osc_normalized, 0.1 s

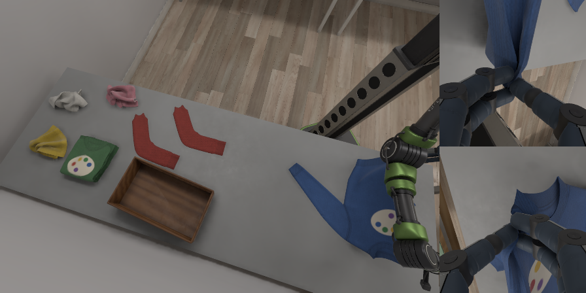R 600 -421 998, 20 30 -93, -51 -78 -36, 0, tips 0 -4 144, 12 7 147, -12 8 147. L 260 -185 998, -31 -46 -83, -46 -69 55, 0, tips 0 6 144, 12 -7 147, -12 -5 146. Base. Camera 264 -1052 1835, -32 11 -94, 30 95 1

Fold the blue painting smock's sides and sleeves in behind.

[0.000, 0.000, 0.000, 0.000, 0.000, 0.000, 1.00, 0.000, 0.000, 0.000, 0.000, 0.000, 0.000, 0.000, 0.000, 0.000, 0.000, 0.000, 0.000, 0.000, 0.000, 0.000, 0.99, 0.000, 0.000, 0.000, 0.000, 0.000, 0.000, 0.000, 0.000, 0.000, 0.000, 0.000, 0.000]
